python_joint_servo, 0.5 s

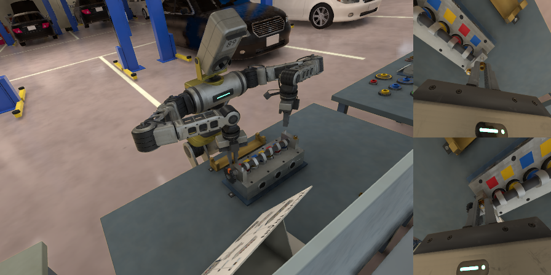R joints 104 46 -94 122 -79 90 -83, 352 -146 154, -1 0 -100, 34 94 0, 12. L joints 101 47 -83 121 -75 99 -74, 350 156 195, 0 0 -100, -50 86 0, 12. Torso joints 375. Base. Camera 912 -536 758, -73 38 -57, 54 83 -14
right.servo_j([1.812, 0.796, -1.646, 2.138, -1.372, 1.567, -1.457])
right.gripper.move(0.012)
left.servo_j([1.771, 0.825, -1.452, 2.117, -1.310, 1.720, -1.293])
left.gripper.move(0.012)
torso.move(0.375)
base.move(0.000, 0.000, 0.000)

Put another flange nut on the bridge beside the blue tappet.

right.gripper.move(0.000)
left.servo_j([1.742, 0.827, -1.469, 2.134, -1.347, 1.697, -1.288])
left.gripper.move(0.000)
